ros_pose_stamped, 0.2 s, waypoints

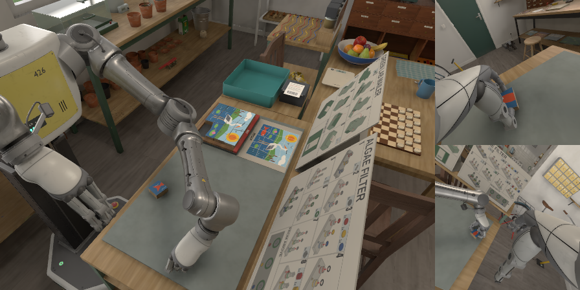R 486 -179 342, 0 0 -100, 100 0 0, 104, tips 9 -10 133, 25 112 135, 7 113 135, -11 113 131. L 625 -85 25, -27 4 -96, 14 99 0, 25, tips 15 -21 123, 17 -77 122, 6 -47 75, -11 -43 67. Base. Camera 874 -339 835, -32 63 -70, 89 46 1
right_pose: {position: {x: 0.4865, y: -0.1787, z: 0.3421}, orientation: {x: -0.707, y: -0.707, z: 0.001, w: 0.001}}
right_gripper: {position: 0.1037}
right_thumb: {thumb_x: 0.0088, thumb_y: -0.0100, thumb_z: 0.1331}
right_index: {index_x: 0.0249, index_y: 0.1122, index_z: 0.1349}
right_middle: {middle_x: 0.0065, middle_y: 0.1127, middle_z: 0.1353}
right_ring: {ring_x: -0.0114, ring_y: 0.1131, ring_z: 0.1313}
left_pose: {position: {x: 0.6250, y: -0.0846, z: 0.0251}, orientation: {x: -0.069, y: -0.988, z: -0.010, w: 0.137}}
left_gripper: {position: 0.0249}
left_thumb: {thumb_x: 0.0147, thumb_y: -0.0209, thumb_z: 0.1229}
left_index: {index_x: 0.0172, index_y: -0.0770, index_z: 0.1225}
left_middle: {middle_x: 0.0065, middle_y: -0.0470, middle_z: 0.0751}
left_ring: {ring_x: -0.0107, ring_y: -0.0433, ring_z: 0.0667}
base: {forward: 0.0000, left: 0.0000, turn_left: 0.000}

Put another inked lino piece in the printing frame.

right_pose: {position: {x: 0.4863, y: -0.1787, z: 0.3422}, orientation: {x: -0.707, y: -0.707, z: 0.001, w: 0.000}}
left_pose: {position: {x: 0.6246, y: -0.0849, z: 0.0288}, orientation: {x: -0.069, y: -0.988, z: -0.010, w: 0.136}}
left_gripper: {position: 0.0102}
left_thumb: {thumb_x: 0.0155, thumb_y: -0.0320, thumb_z: 0.1206}
left_index: {index_x: 0.0186, index_y: -0.0676, index_z: 0.1198}
left_middle: {middle_x: 0.0065, middle_y: -0.0470, middle_z: 0.0721}
left_ring: {ring_x: -0.0107, ring_y: -0.0433, ring_z: 0.0637}
base: {forward: 0.0001, left: -0.0001, turn_left: 0.000}
